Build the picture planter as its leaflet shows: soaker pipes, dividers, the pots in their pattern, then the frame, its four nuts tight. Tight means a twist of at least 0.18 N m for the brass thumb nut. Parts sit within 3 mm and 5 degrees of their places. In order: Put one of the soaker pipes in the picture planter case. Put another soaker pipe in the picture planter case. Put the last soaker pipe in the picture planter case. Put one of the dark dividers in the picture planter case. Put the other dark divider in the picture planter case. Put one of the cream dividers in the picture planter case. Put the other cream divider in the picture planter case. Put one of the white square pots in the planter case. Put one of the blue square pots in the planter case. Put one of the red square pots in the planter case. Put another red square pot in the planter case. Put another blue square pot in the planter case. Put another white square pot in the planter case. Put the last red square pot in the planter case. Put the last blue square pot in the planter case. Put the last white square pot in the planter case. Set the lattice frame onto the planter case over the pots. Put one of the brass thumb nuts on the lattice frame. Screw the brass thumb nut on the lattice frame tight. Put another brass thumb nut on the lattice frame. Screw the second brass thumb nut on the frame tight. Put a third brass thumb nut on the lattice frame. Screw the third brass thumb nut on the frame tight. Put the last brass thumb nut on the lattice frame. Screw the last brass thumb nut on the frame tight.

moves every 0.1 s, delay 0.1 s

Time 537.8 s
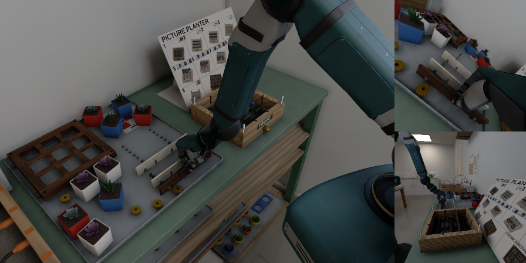C540 R493672415498600497427500568000t515537624i516554625m506544573e539536382

Ri501492498m500500497
Rm500500497
Rm500500497
R501493500
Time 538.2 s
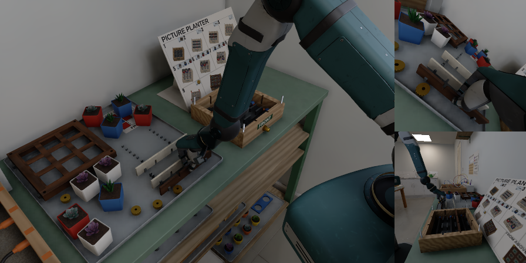C540 R493672416498600497427500568000t515538624i516554626m506544569e539536382

R501481500m500500497
R501468500
R500458500
R502452504501500500500t501508498m500500497
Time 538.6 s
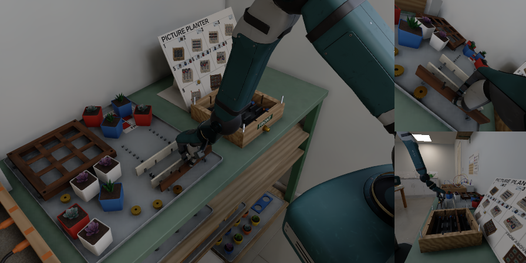C540 R493665416498600497427500569000t515538624i516554626m506544566e542531379

R507448509502500499500
R516455520503500498500
R526469534505501496500m500501498
R533483544506502495500
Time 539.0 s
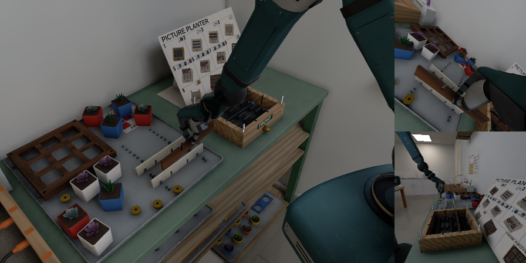C540 R497644421499600501427499569000t515538624i516554626m506544564e556516372

R536492549506502494500
R537497549507501494500
R538500550507501494500
R539501550507501494500
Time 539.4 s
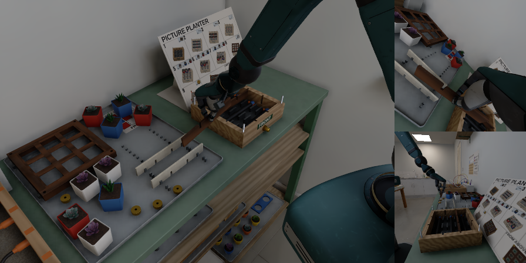C540 R512640441507599510429498570000t515538624i516554626m506545562e562517378

R539500550506501493500
R539501549506500493500
R539501549506500493500
R536506546505500493500
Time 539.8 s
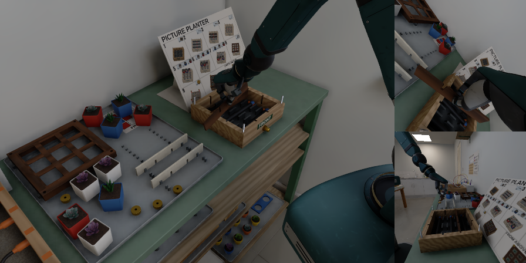C540 R525640459515597517429499571000t515538624i516554626m506545562e566520384

R530511539505499494500
R522518528504499496500
R514522515
R508524508501500499500
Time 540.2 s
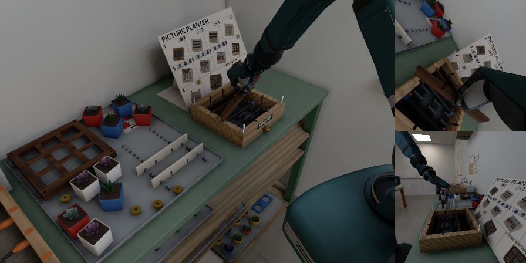C540 R537645475523594523429500570000t515538624i516554626m506545562e569526393

R507524506501500499500
R507524506501500499500
R506524505
R504519503501500499500
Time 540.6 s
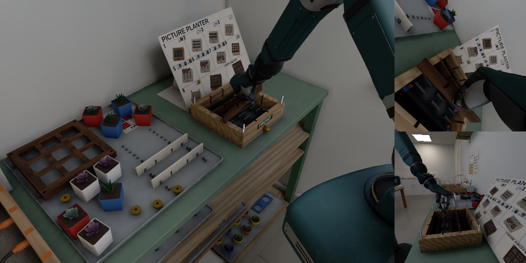C540 R541656479525594524429501570000t515538624i516554626m506545562e568535401

R501509501
R500498500501500500500
R500487500
R502482502
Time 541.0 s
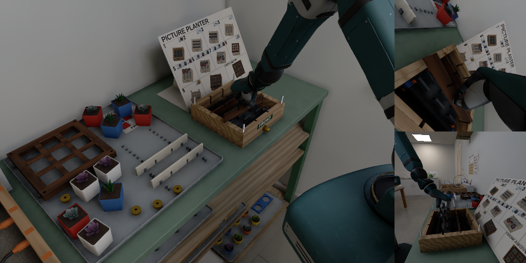C540 R541659479525593525429500570000t515538624i516554626m506545562e568536402

R505484504501500499500
R505489505
R503495503
hold
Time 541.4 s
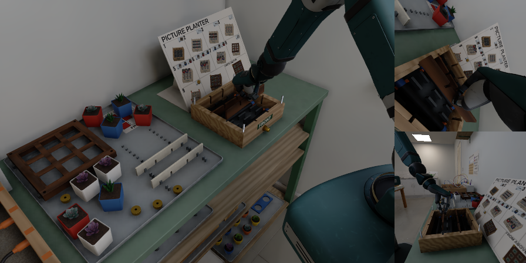C540 R543653481526593526429500570000t515538624i516554626m506545562e570532399

hold
R502504501503501502500
R503508501506502503500
R502509500
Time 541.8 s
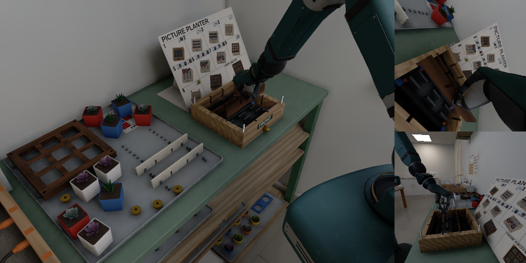C540 R543654481525592529429497571000t515538624i516554626m506545562e570533400

R501507500
R500504500
R499503500
R499503500
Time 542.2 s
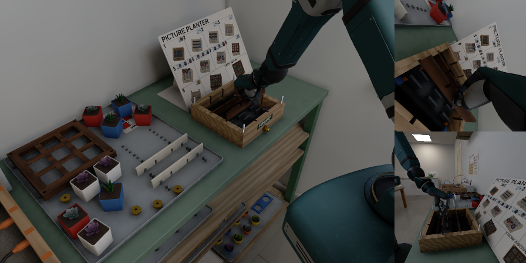C540 R544656481524592531430494571000t515538624i516554626m506545562e570534401

R500504499
hold
hold
hold
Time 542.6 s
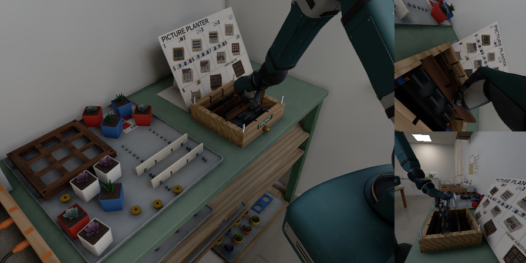C540 R544658481524592531430494571000t515538624i516554626m506545562e569535402

R499500500
R499501500
R499502500500500500500
R499502500
R500502500
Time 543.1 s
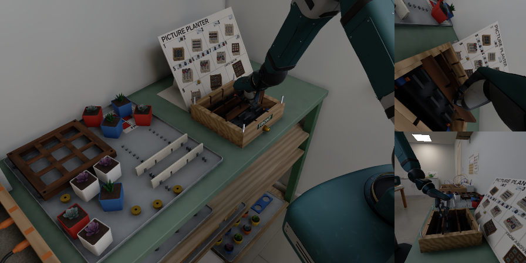C540 R543658481524592531430494571000t515538624i516554626m506545562e569536402

R500502500
R500503500
hold
R500501500
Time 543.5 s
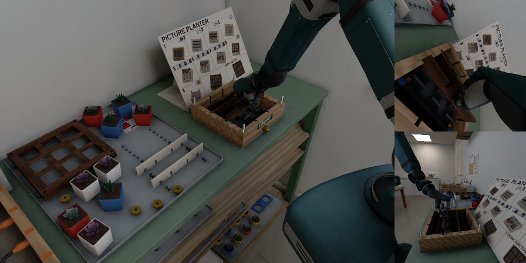C540 R543659481524592531430494571000t515538624i516554626m506545562e569537402

hold
hold
R501507500
R501514500
R501517500
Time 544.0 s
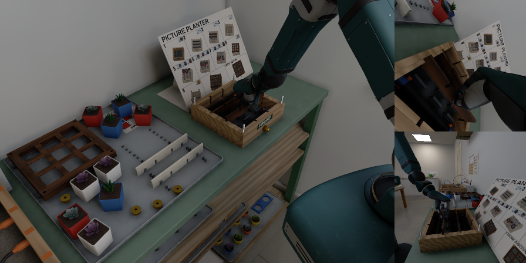C540 R543662481524592531430494571000t515538624i516554626m506545562e568539404

R501515500
R501509500
hold
hold
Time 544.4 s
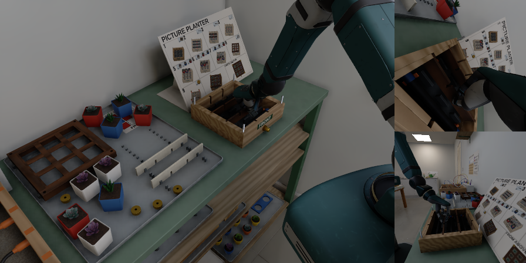C540 R544666481524592531430494571000t515538624i516554626m506545562e568541405

hold
Rt504497500i500502500
R500500500t505498499
hold
Rt505498499i500502500
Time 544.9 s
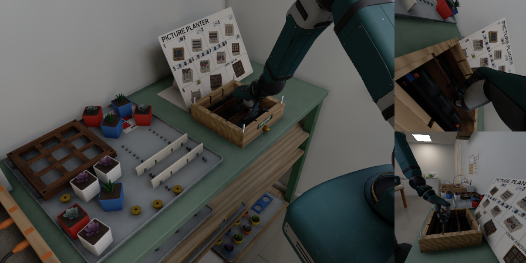C540 R544666481524592531430494571000t518536624i516556626m506545562e568542405

Rt503495500
R500500500t502493501i499502500
Rt501493501i501502500
Rt501493501i501502500
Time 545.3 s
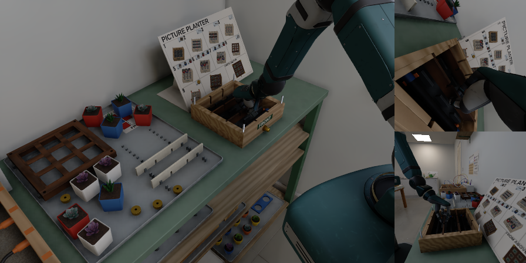C540 R543666481524592531430494571004t522532624i516557626m506545562e568542406

Ri501502500
Rt501497500i501502500
Rt501499500i501502500
Rt501499500i501502500
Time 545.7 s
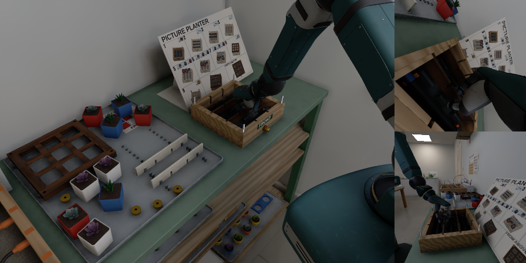C540 R543666481524592531430494571012t524525625i518560626m506545562e568542406

R500498500t510499500i503505500
R500486500i503504500
R498473499499501501500t510500499
R488468491494507507500t508500499
R476473482487513513500t508500499
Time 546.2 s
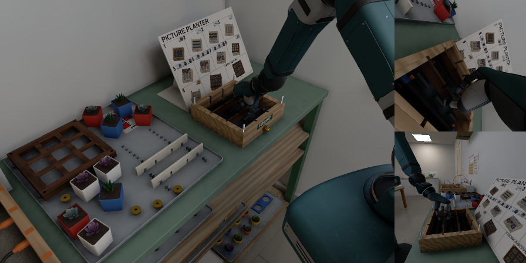C540 R543659481523593529431494572015t534525624i521564626m506545562e569535401

R466483477482518516500t507500499
R461492474479521516500t507500498
R459497472478523516500t507500498
R459499470478525514500t507500498
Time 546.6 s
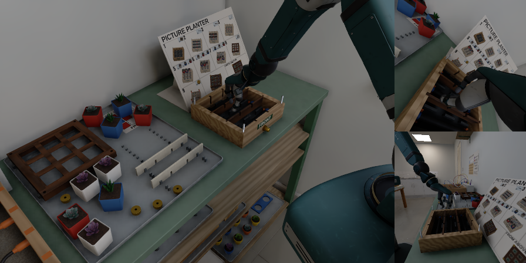C540 R530653471508600504450500587015t542524623i521565626m506545562e565531396

R458500470479526512500t507500498
R457501469479527510500t507500498
R456501468479528508500t507500498
R456501467480528506500t507500498
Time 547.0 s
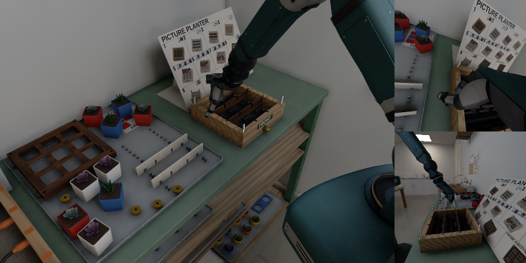C540 R512653458485596475483523596015t551525620i521565626m506545562e558531393

R456501467481529503500t507501498
R456501467482529501500t507501497
R455502466483529498500
R455503466484529496500
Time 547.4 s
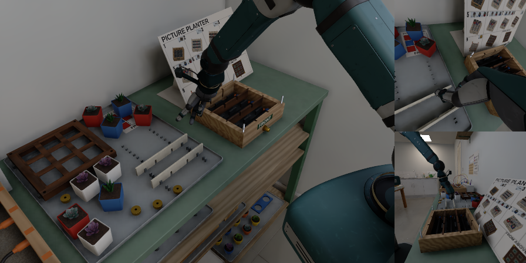C540 R491653441464584459524551583015t560525617i521565626m506545562e546535388

R456506466486529494500
R459510468489528493500
R472520477493519494500
R486527489497509497500
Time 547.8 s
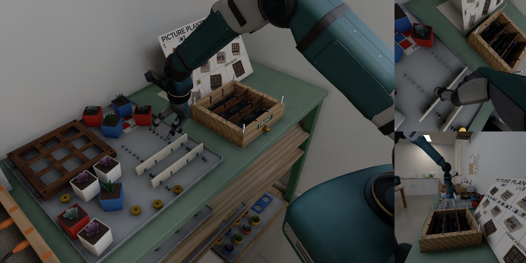C540 R473657428455580460557560556014t562525616i521565626m506545562e535544385

R496520497499503499500
hold
R500500500
hold
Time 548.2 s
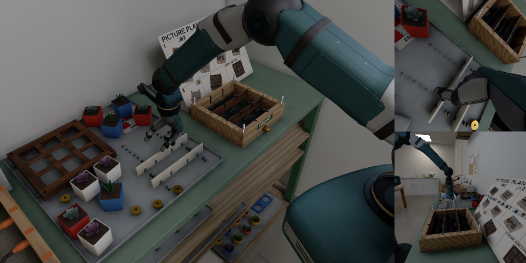C540 R471663426455580460561560552014t562526616i521565626m506545562e533548385

Rt496507502i500494500m499497504
Rt493521499i500484495
Rt491526495m499497504
Rt492527492i499486494m500497504
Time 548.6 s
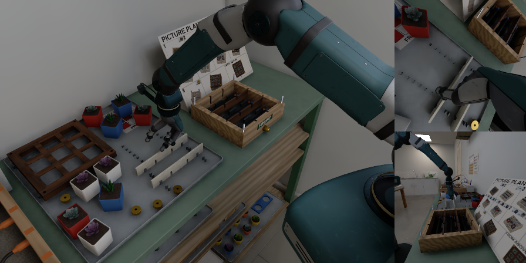C540 R471663426455580461561560552004t559532617i521559625m506543565e533548385

Rt494522491i499492495m500497504
Rm500497504
Rt498507497i500497499m500497504
Ri500499500m500497504
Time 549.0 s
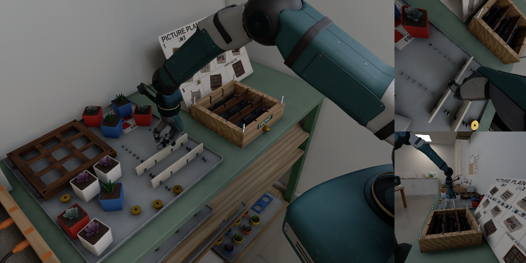C540 R471663426455580461560560552000t550562608i520544617m505539570e533548385

Rm500497504
Rt499500500m500498504
Rm500498504
hold
Rt499500501
R500501500t499500500
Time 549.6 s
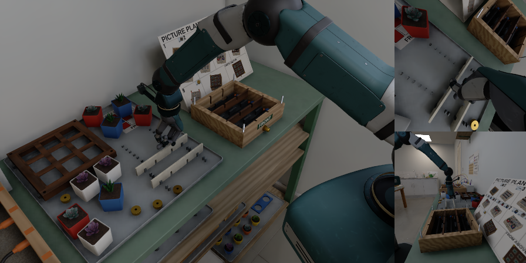C540 R471663426455580461560560552000t549563608i520543618m505534577e533548385

R500508499
R500516499t499499500
R500520499t499499500
R500520500t499500500
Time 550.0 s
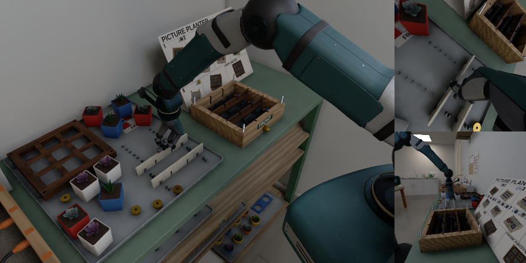C540 R471669426455580460561560552000t547563608i520543618m505534578e531551386

R499515501
R498510502
R499505502
R500502501t499500500
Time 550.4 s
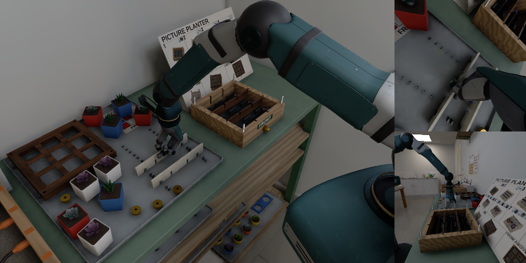C540 R471674426455580460561560552000t547563608i520543618m505534578e530555387

hold
hold
Rt492501501
hold
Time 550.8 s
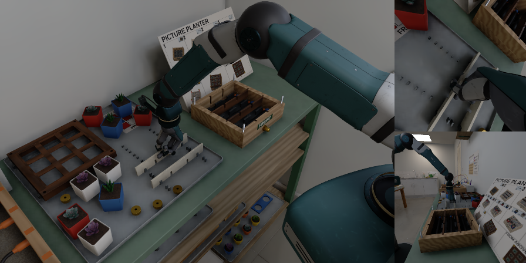C540 R471674427455580461560560552000t546563608i520543618m505534578e530555387

Rt492500502
Rt492499502
Rt491497503
Rt491496504
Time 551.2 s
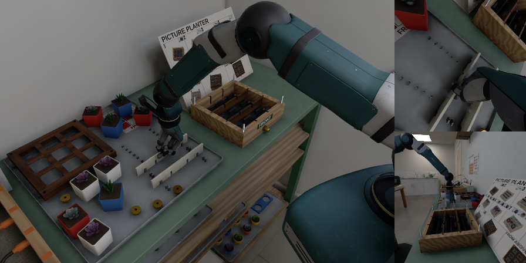C540 R471674427455580461561560552000t541563609i520543618m505534578e530555387

Rt492496503
Rt493496503
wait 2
R500488500
R500475500
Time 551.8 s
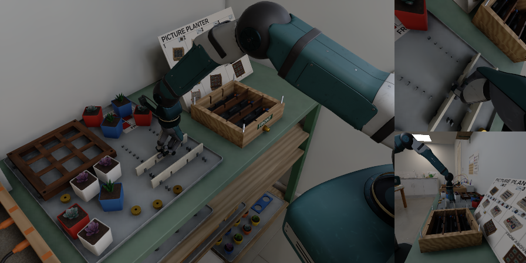C540 R471673426455580461561560552000t541561609i520543618m505534578e530555387

R500461500
R502453501500499500500
R509451508500495500500
R520457517500490500500
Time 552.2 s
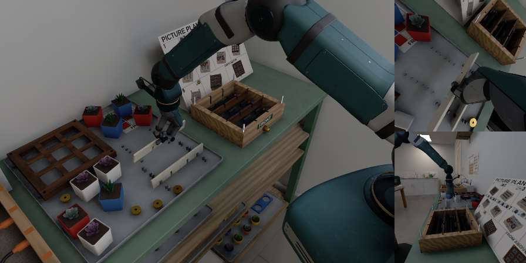C540 R471657427455580461560560553000t540560610i520543618m505534578e534545384

R531470527501484500500
R538483534501480501500
R541492537501478500500
R542496537501478500500
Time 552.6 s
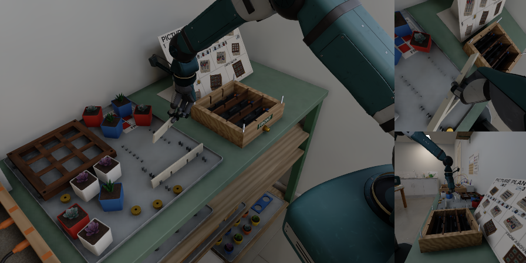C540 R485645438464580452545560566000t540560610i520543618m505534578e543537387

R542499537502478500500
R542500537502477500500
R542500537502477500500
R542500536502477500500
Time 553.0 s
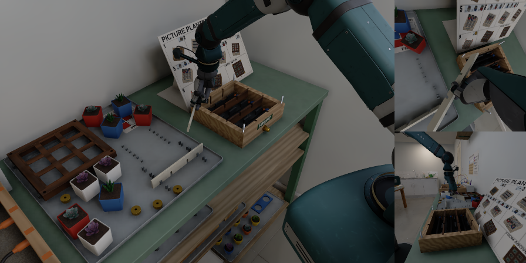C540 R503645454482581445521558579000t540560610i520543618m505534578e551539395

R542500536502476499500
R542500536502475499500
R542500536502475499500
R542500536503475499500
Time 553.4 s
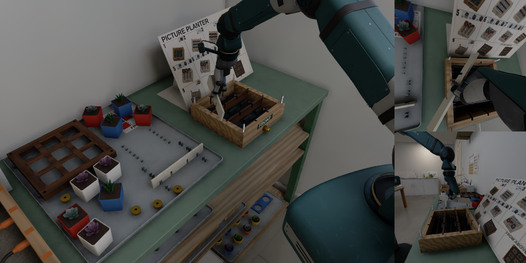C540 R524645471505583444490556582000t540560610i520543618m505534578e561545405

R541501535503475499500
R541502535502475498500
R541505535502475498500
R539510532502476498500
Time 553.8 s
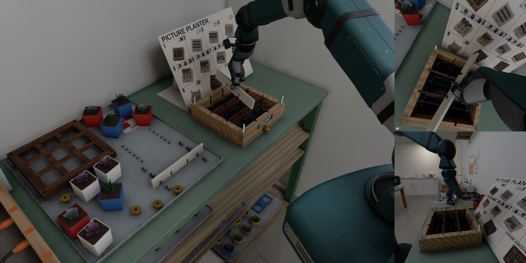C540 R539645484523584451465554577000t540560610i520543618m505534578e566551410

R526519521502483499500
R513525510501492499500
R504518503500497500500
hold
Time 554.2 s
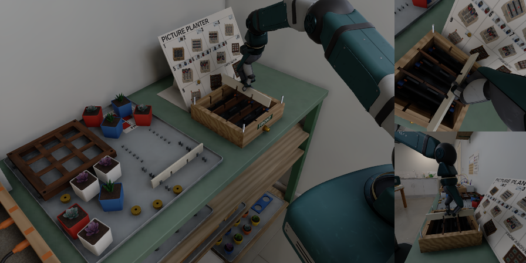C540 R549654492534584458451554569000t540560610i520543618m505534578e570562415

R500500500
hold
R499501500
R499504500501500500500
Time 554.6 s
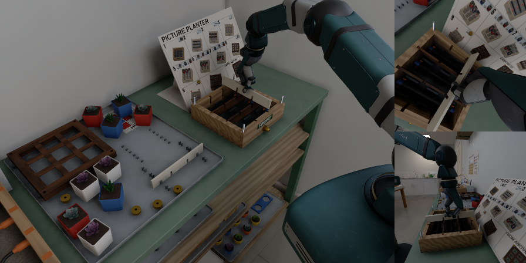C540 R549654492534584459451554569000t540560610i520543618m505534578e570564416

R499508500502500500500
R499508500
R500507500
R500505500500500500500
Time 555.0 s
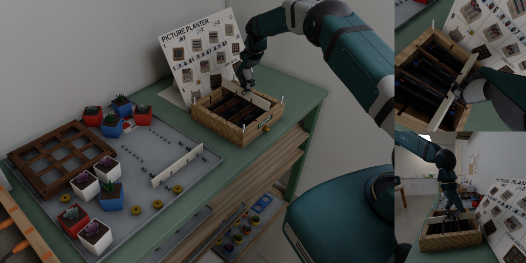C540 R549657492534585460451552570000t540560610i520543618m505534578e570564416

R500503499
R500502500
R501502501
R501503500
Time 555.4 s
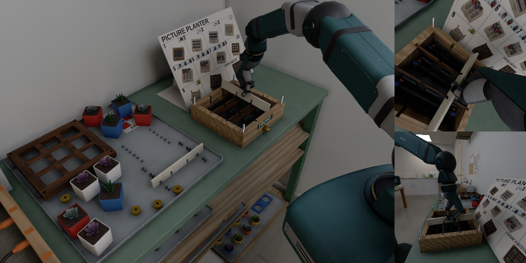C540 R549659492534585460451552570000t540560610i520543618m505534578e570565416

hold
R500501499
hold
R500500500
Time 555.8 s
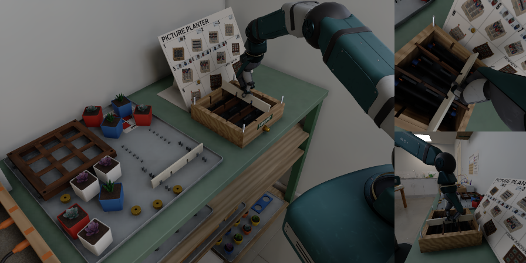C540 R549659492534585460451552570000t540560610i520543618m505534578e570565416

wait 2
R500500500499500500500
R500500501498499499500
R500501501497499499500
hold
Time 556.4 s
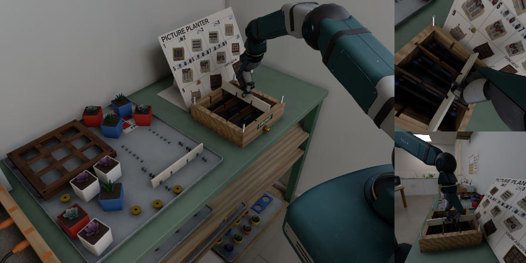C540 R549659492535584459450554568000t540560610i520543618m505534578e570568417

R500502500498500500500
R500501500498500500500
R500502500
R501501501499501500500
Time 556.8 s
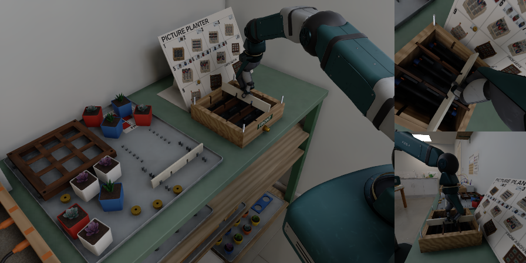C540 R549660492535583456451556567000t540560610i520543618m505534578e570571417

R501501501498501500500
R500501501
hold
R500500500500499500500
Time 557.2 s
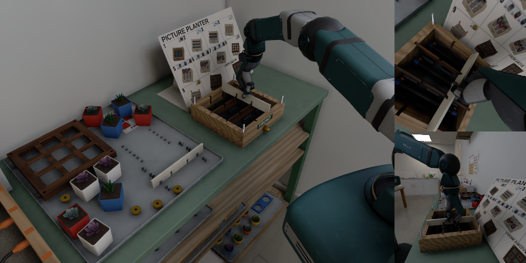C540 R549660493535582455452558566000t540560610i520543618m505534578e570574418

hold
R500500500500500500500
hold
R499504499
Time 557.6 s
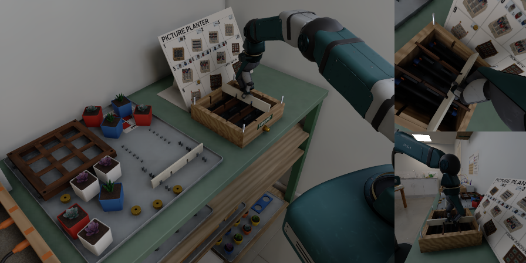C540 R549660493536582455451558566000t540560610i520543618m505534578e570574418

R499508498
R499511498
R500514498
R501516499
